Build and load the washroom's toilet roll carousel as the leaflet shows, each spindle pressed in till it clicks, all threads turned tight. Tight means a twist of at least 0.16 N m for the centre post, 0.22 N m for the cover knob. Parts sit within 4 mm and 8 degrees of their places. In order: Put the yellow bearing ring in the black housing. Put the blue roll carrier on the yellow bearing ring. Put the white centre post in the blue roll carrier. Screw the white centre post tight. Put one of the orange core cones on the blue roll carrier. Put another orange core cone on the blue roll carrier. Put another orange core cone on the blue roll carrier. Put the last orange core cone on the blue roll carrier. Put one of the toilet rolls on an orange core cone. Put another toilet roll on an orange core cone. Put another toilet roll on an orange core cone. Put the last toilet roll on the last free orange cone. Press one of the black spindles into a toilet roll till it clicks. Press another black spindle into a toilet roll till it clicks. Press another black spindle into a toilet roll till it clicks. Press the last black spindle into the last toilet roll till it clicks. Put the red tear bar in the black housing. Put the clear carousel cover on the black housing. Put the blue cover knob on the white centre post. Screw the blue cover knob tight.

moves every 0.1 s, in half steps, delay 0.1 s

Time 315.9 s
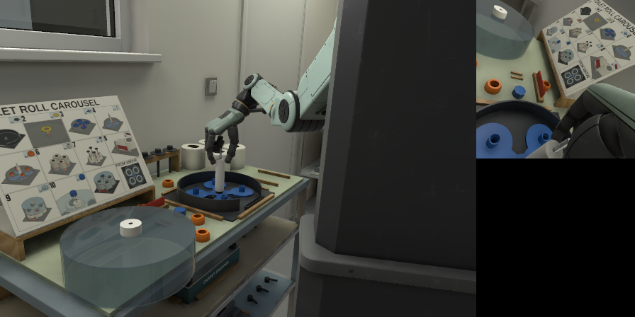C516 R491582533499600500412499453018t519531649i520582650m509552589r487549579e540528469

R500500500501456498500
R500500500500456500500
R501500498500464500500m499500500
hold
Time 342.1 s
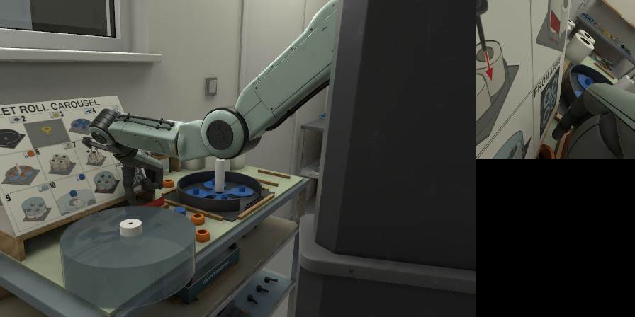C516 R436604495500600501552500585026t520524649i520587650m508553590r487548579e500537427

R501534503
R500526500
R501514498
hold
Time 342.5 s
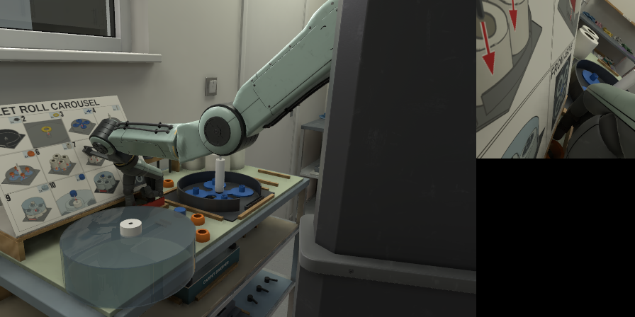C516 R436611496500600501552499585026t520524649i520587650m508553590r487548579e498536427

hold
hold
Rt500502500i500498500
Rt500505500i500495500
hold
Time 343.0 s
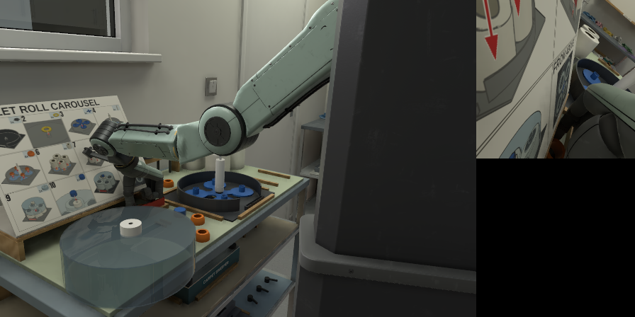C516 R436611496500600501552499585025t520525649i520587650m508552590r487548579e499536427

Rt499504500i500494500
Rt500502500i500496499
Rt500509498i501490497m500500497r500501498
Rt501516497i502484496m500499496r500500496
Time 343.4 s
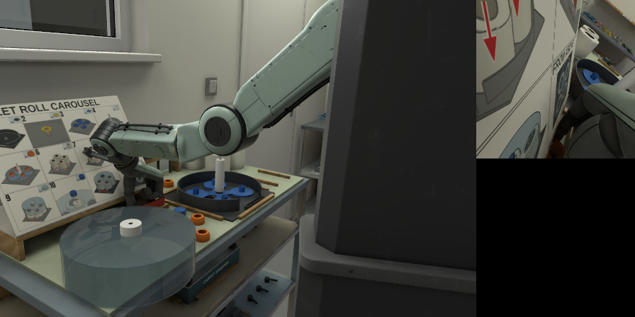C516 R436611496500600501552499585022t519528649i520584650m508552590r487548579e499536427

Rt502518496i503483496
Rt502518496m500500496r500500497
R500494500i502483496m500500496r500500497
R500488500t502518496m500500496r500500497
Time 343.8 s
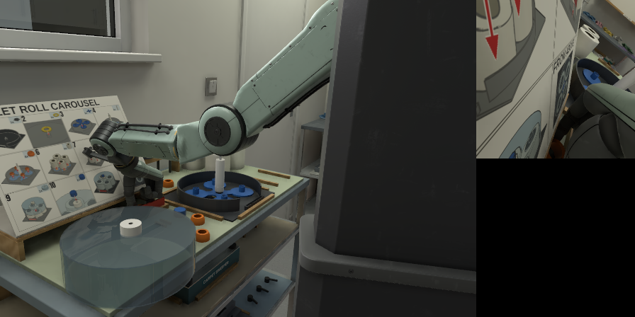C516 R436611495500600501552500585019t519529649i521582650m508552584r487549575e499536427

R500482500m500500496r500500497
R500480500m500500496r500501497
R503478499
R504476498m500501497r500501497
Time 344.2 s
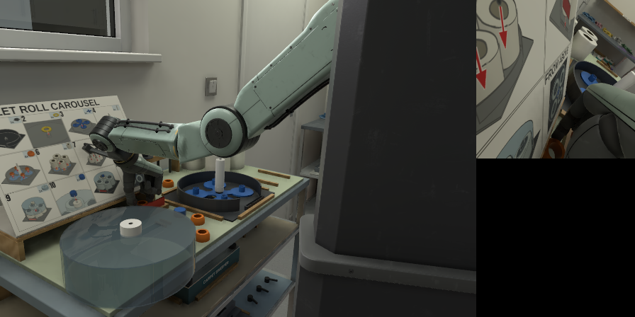C516 R436607495500600501552500585019t519529649i520582650m508552579r487549571e500537427

R503472499
R502464501
R506450506498496499500m500501498r499502499
R513442514498490499500
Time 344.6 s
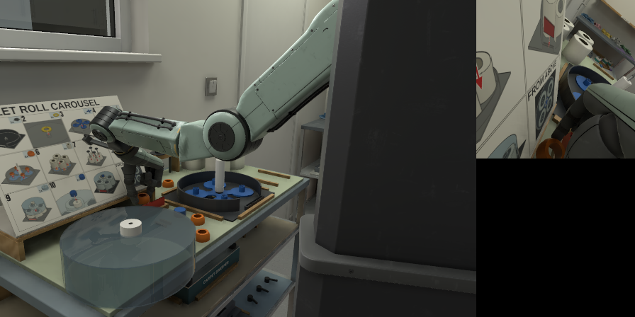C516 R437599495500600501551500586020t519529649i520582650m508553577r487550568e501539426

R529454529500480500500
R546472543500470500500
R555486548500464500500
R554494550500462500500
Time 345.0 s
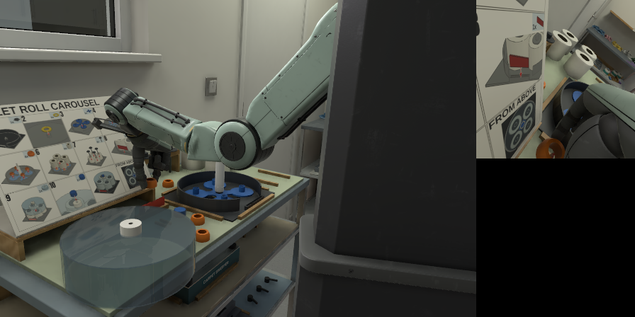C516 R443591501500600500538500592020t519529649i520582650m508554575r486552568e508544427

R552496549501462498500
R552496549502464501500
R553498547502464501500
R553502547500464500500
